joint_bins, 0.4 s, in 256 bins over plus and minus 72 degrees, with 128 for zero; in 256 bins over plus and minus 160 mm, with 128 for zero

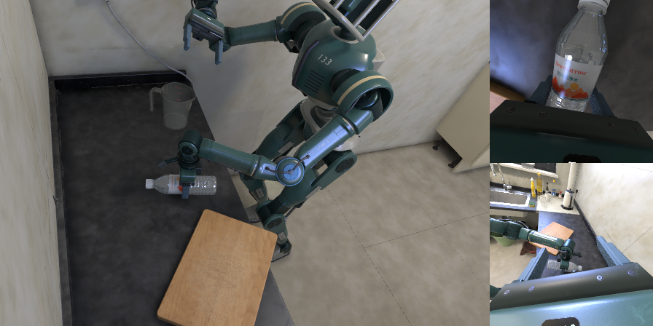R joints 63 22 -28 103 84 -73 142, 499 -4 424, 28 90 -33, 90 -12 42, 92. L joints 53 16 -47 64 -136 97 16, 565 158 24, 1 -1 -100, -26 -97 0, 64. Torso joints 383. Camera 817 872 999, -37 -58 -73, -92 35 19

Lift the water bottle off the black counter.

128 128 128 128 128 128 128 213 129 128 128 129 129 129 128 125 128
